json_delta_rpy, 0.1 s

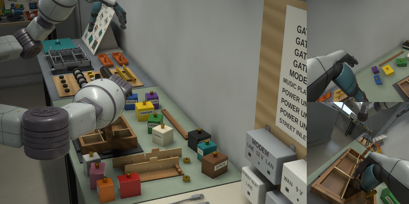R 682 -64 921, 2 10 -99, -2 99 10, 9, tips 21 43 153, 33 72 154, 9 73 155. L 784 274 1232, 0 0 -100, -100 0 0, 119, tips 22 14 152, 34 -129 154, 9 -130 154. Base. Camera 363 -1605 1708, 29 87 -40, 95 -32 -2

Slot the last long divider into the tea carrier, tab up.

{"right": {"position": {"x": 0.0, "y": 0.0, "z": 5.0}}}
